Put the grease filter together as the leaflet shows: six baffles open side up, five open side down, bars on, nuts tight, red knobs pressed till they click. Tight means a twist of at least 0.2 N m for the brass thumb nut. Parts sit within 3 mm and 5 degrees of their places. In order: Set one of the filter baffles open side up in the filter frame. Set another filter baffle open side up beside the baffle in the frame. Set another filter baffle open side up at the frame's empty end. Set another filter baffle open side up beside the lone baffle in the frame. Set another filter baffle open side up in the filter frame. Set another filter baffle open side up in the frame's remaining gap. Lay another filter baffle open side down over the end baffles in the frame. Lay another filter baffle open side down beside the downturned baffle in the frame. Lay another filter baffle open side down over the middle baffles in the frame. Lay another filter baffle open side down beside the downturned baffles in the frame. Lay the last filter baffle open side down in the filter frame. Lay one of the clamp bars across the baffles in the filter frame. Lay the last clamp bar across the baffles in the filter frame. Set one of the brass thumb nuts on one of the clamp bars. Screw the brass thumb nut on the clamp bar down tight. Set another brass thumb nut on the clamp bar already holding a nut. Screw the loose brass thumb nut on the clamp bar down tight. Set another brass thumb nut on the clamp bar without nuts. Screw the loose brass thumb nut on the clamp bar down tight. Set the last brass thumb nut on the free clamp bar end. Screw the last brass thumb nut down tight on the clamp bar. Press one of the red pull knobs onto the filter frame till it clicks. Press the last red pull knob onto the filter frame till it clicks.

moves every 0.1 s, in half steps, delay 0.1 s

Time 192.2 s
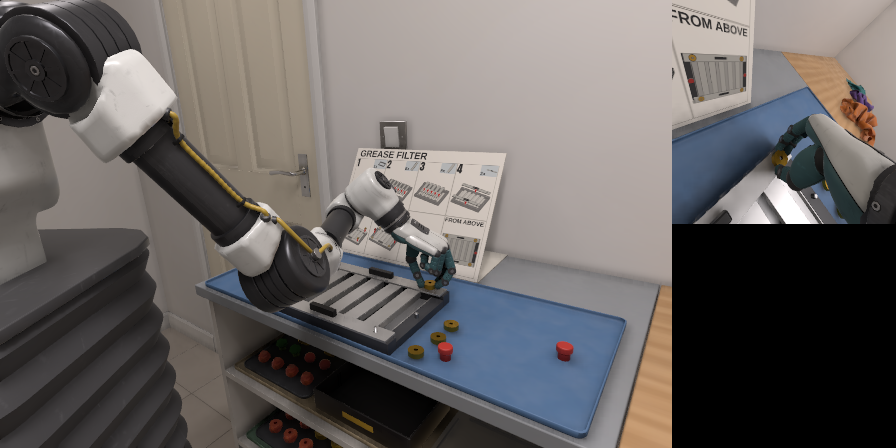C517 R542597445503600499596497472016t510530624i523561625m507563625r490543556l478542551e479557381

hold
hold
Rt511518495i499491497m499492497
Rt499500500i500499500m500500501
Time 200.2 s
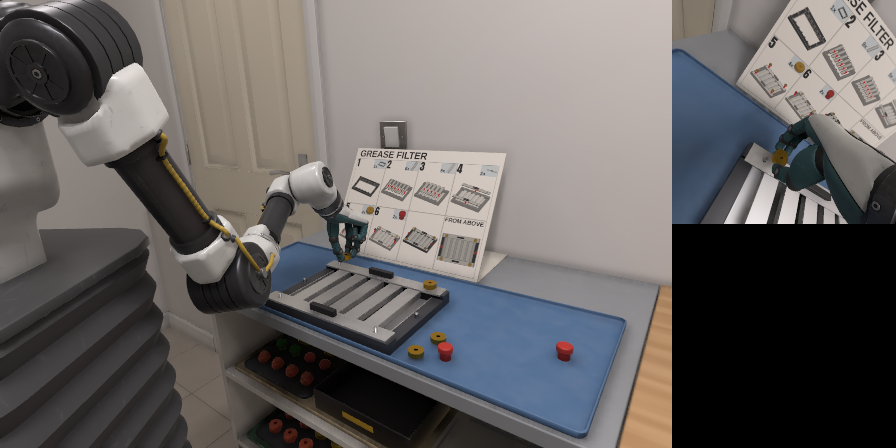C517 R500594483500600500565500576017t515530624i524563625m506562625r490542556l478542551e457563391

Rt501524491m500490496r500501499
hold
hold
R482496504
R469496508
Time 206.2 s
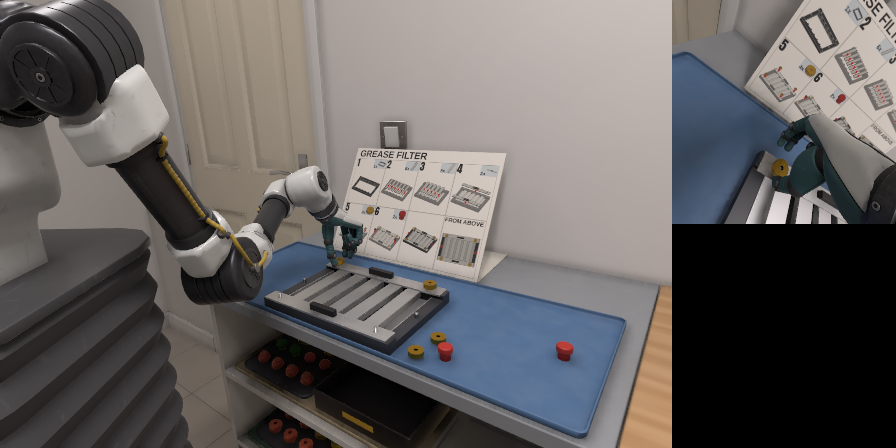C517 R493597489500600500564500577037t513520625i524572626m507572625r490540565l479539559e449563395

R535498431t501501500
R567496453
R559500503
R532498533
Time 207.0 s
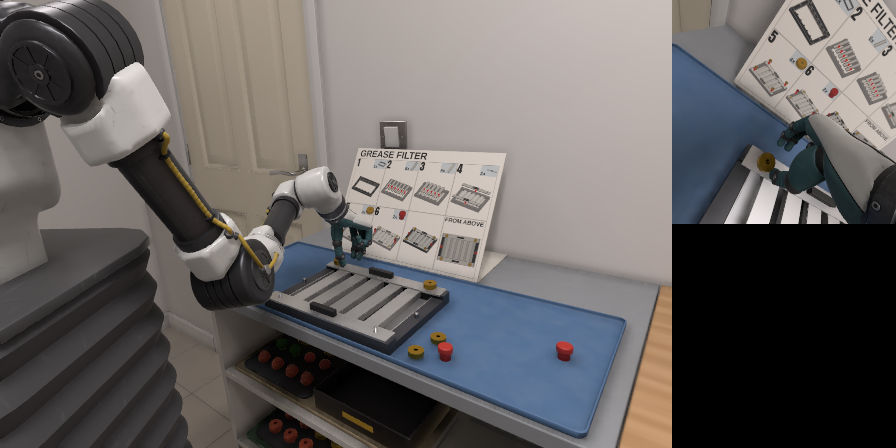C517 R502597484500600500565500576034t515522625i524572626m507572625r490540565l479539559e458563392

hold
hold
R499496499
hold
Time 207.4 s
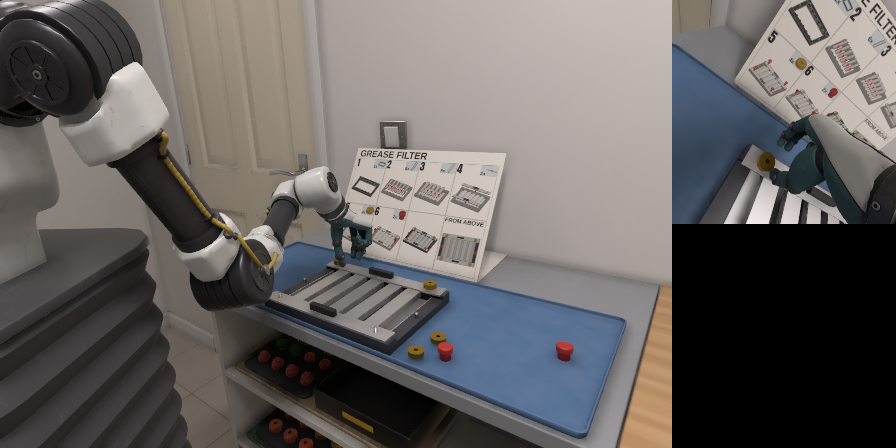C517 R502597484500600500565500576034t515522625i524572626m507572625r490540565l479539559e458563391

hold
hold
R469496523
R441496539
R429496517t503501500
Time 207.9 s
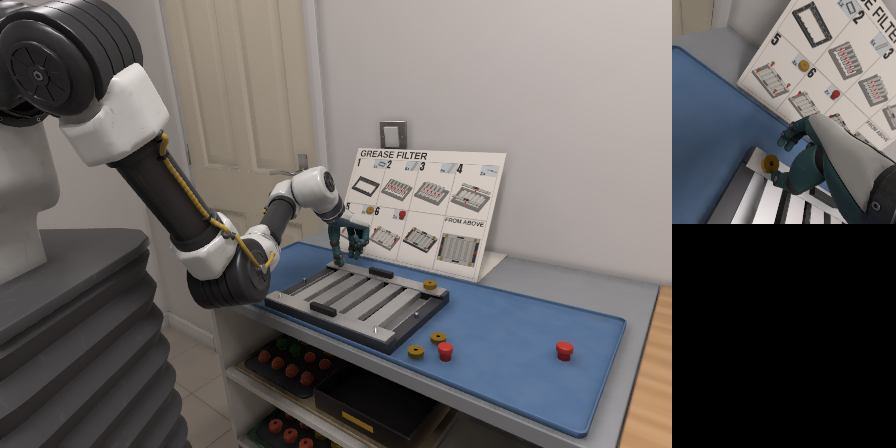C517 R497597487500600499565501576040t508516624i524572626m507572625r490540565l479539559e453562395

R445496479t508507500
R502498442t502503500
R554496438
R568498475
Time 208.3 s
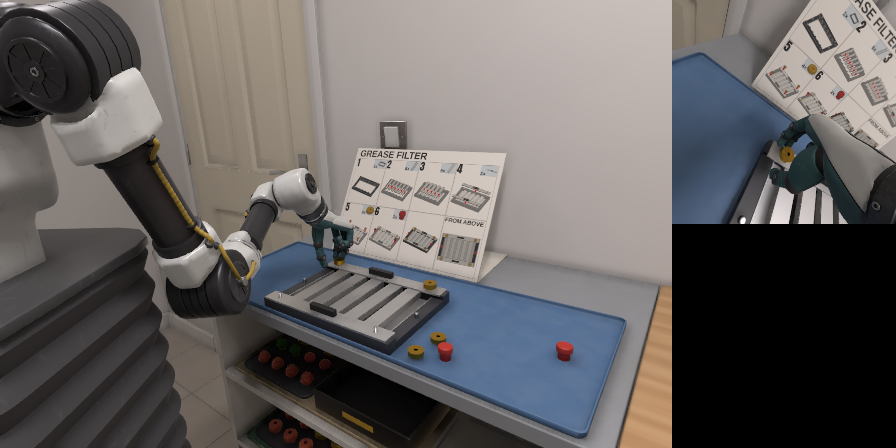C517 R495596480500600501564499577038t516522625i525577626m507575626r490540565l479539559e454565387

R542500526
R490496561
R446496559
R431494518
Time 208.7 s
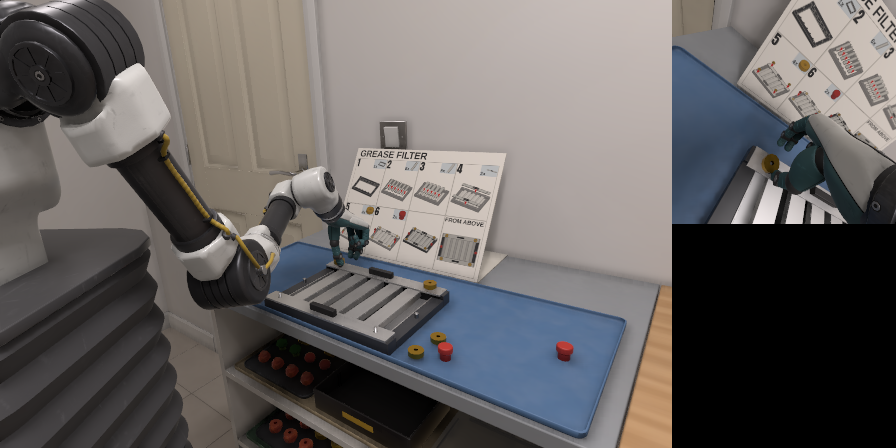C517 R497597487500600499564501576041t508516625i524572626m507572625r490540565l479539559e453562395

R445494476t508507500
R504498439
R557498435
R568500475t499500500
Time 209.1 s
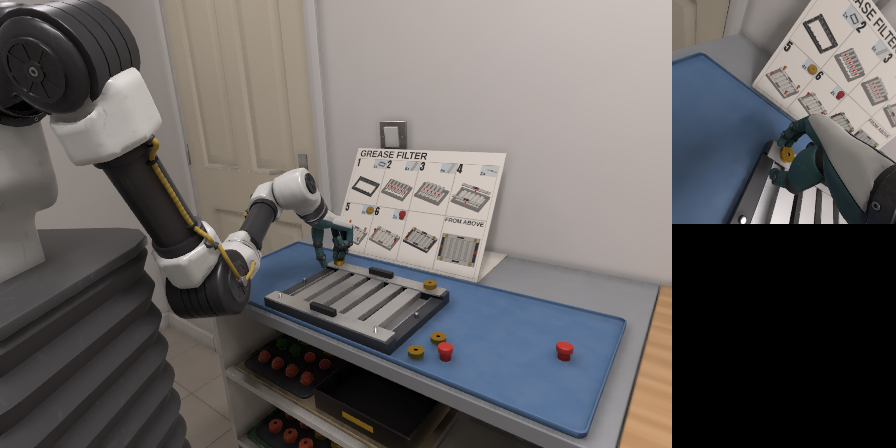C517 R495596481500600501564499577038t516522625i525577626m507575626r490540565l479539559e454565387

R544500527
R490494561
R446494556
R431496518t503501500
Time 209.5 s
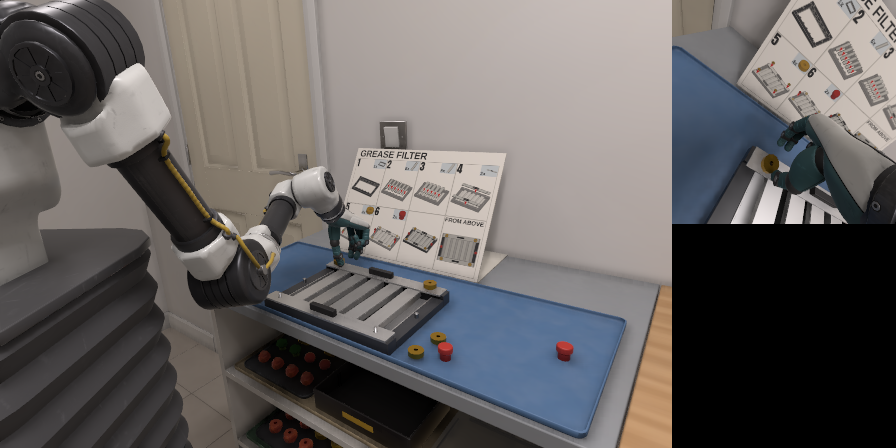C517 R495597488499600500564501577040t510517625i524572626m507572625r490540565l479539559e453562395

R445494476t509507500
R503498438
R557496435t501501500
R568500475t499500500
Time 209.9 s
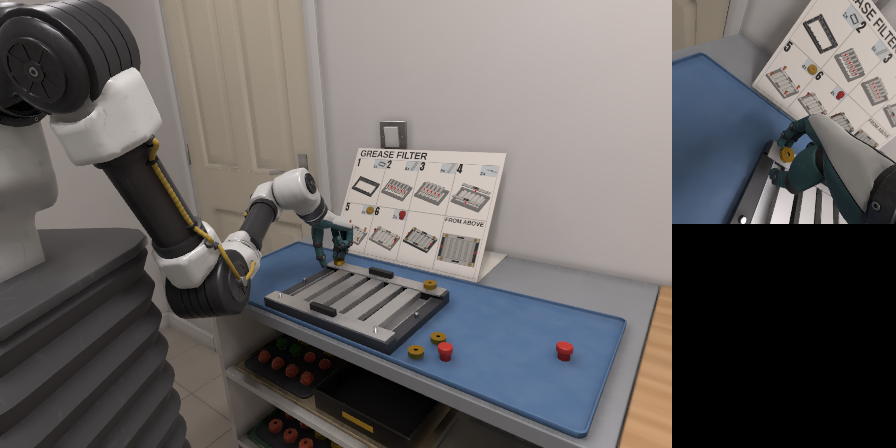C517 R495596480500600501564499577038t516522625i525577626m507575626r490540565l479539559e454565387

R542500526
R490494561
R446494559
R431496518
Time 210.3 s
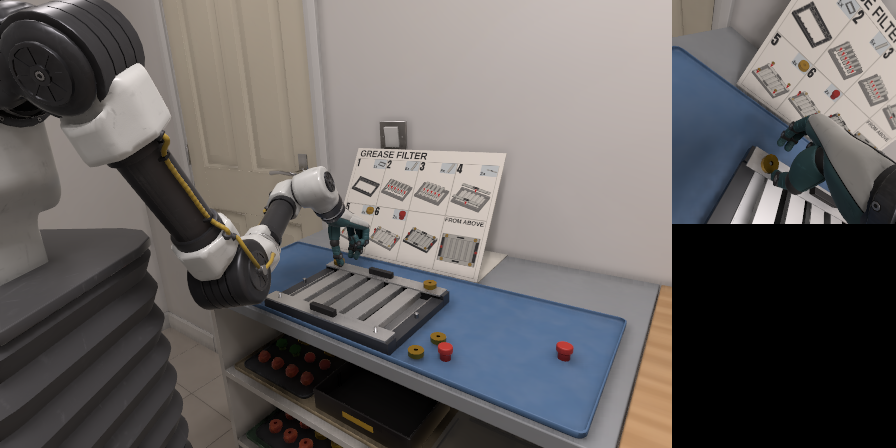C517 R497597487500600499564501576041t507515624i524572626m507572625r490540565l479539559e453562395

R445496476t509507500
R503500438
R557496435t501501500
R569498476
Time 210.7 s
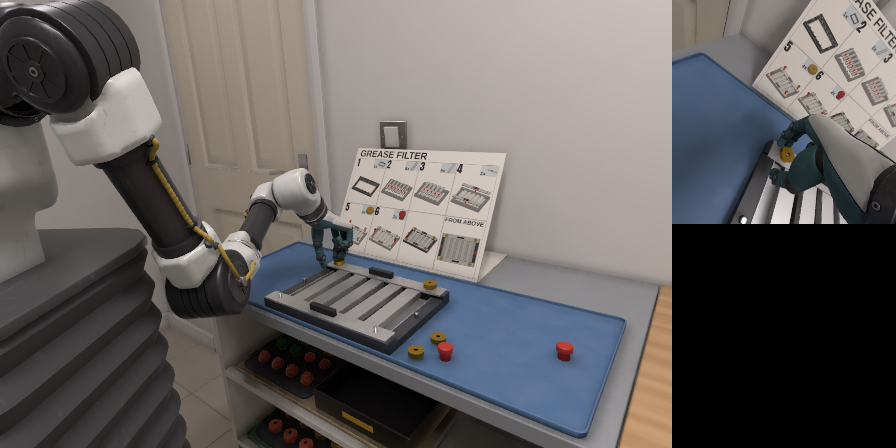C517 R495596481500600501564499577039t516522624i526577626m507575626r490540565l479539559e454565387

R545500526
R491496559
R450496558
R456494524504500496500
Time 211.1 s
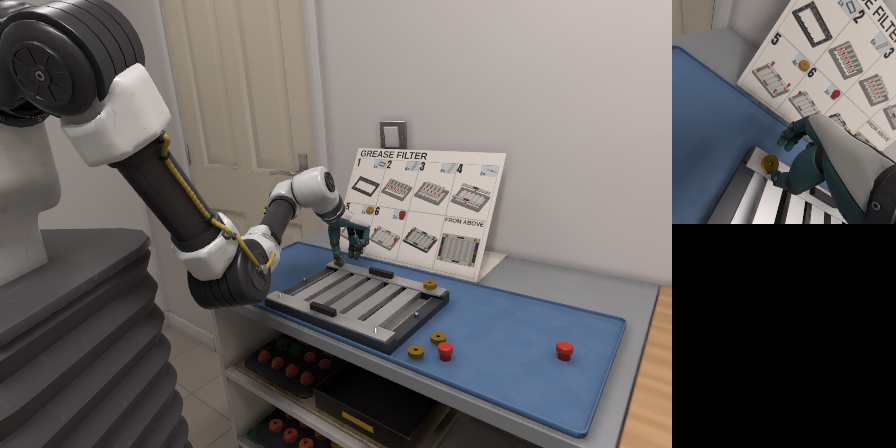C517 R496597488500600500564500577042t507515624i524572626m507572625r490540565l479539559e454562395

R482492493508500494500t512506500
R503496472t507508499
R504500470t502502500
R501498482t499501500
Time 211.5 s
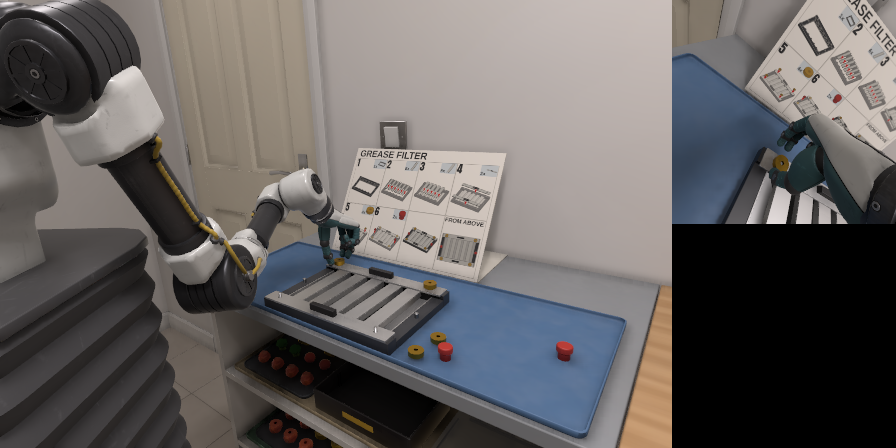C517 R496597484502600503564496577034t517523624i524572626m507572625r490540565l479539559e452565390

Rt498499500
hold
hold
hold
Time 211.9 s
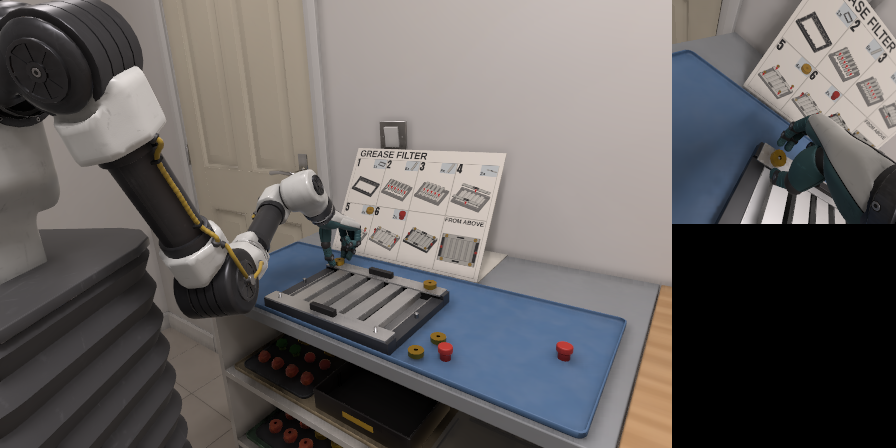C517 R496597484502600503564496576034t515522624i524572626m507572625r490540565l479539559e452565390

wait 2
R497498500t500504500i500494500m500495500
hold
Rt500504500i500494500m500495500
R496496499t500504500i500494500m500495500
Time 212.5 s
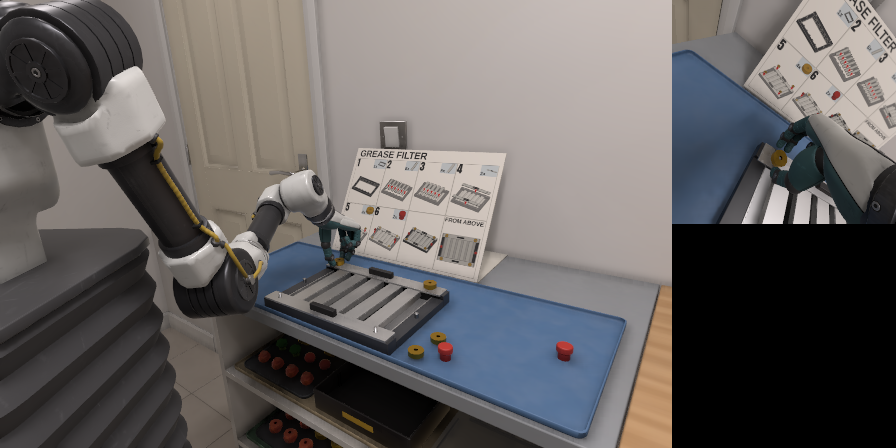C517 R496597484502600503564497576026t515525624i524566626m507567625r490540565l479539559e452565390

Ri500494500m500495500
R497496500501504499500t500504500i500499499m500495500
R497498500501516499500t500505499i499496499m500497499
R497498497500530500500t501518494i498490496m499492496r500500498l500501498
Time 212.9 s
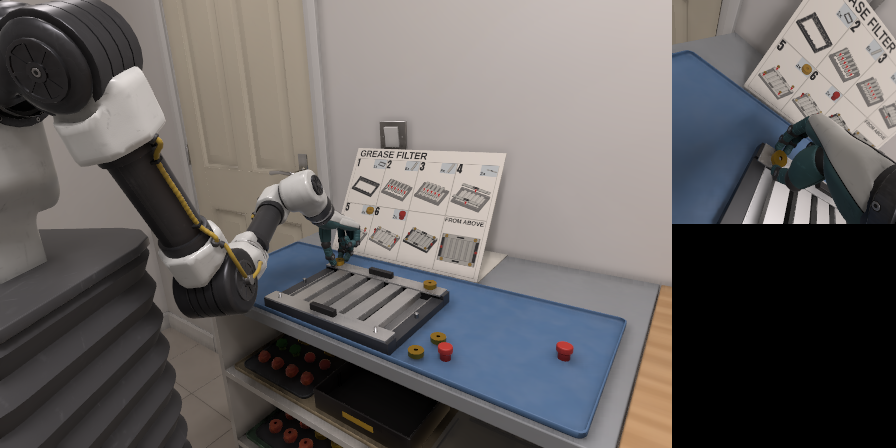C517 R496597484503600503566496575021t515527625i524563625m507563626r490540565l479539559e451565391

R496496499500538500500t503529489i498485495m499488494r500500497l501500497
R497496500500540500500t504528489i498484494m499487494l501501497
R499496499500538500500t506529488i497483494m499486493r500500497l501501497
R499496499500538500500t509530488m499485493r500500497
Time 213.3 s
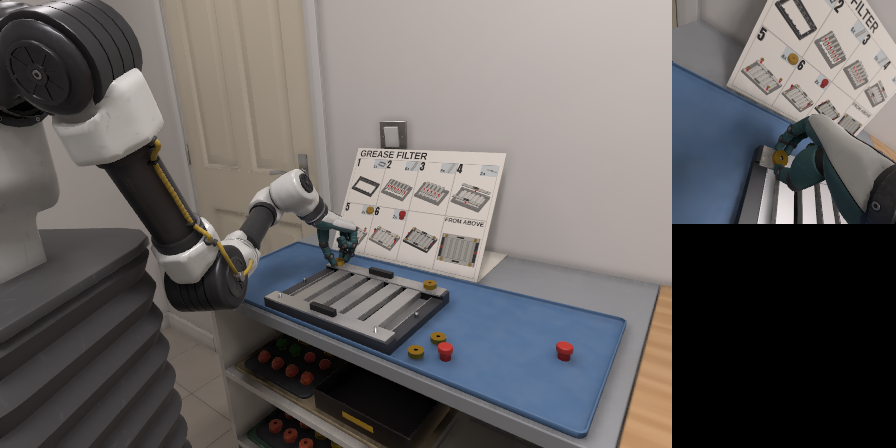C517 R495597484503600502586496552016t511530623i525561625m506563625r490540562l479540556e447564395

R499496499500540500500r500500497l500500498
R499496499500540500500r500500497l500500498
R499496499499540499500t512530487l500500498
R499496499499538499500
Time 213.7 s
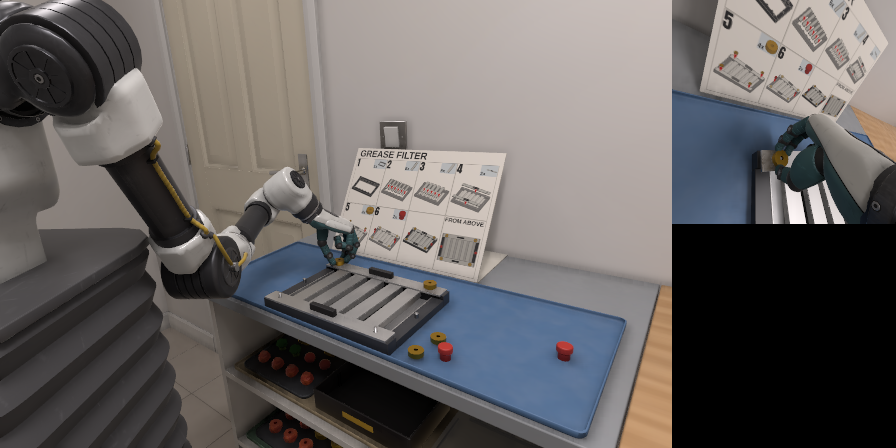C517 R496597484503600502596496529016t509530623i524561625m506563625r491540559l479540553e444561402

R499496499500534500500t514530487r499501498l500501498
R500496497500526500500
R499494499500514500500
Rt515531487i497484494r500502499l500501499
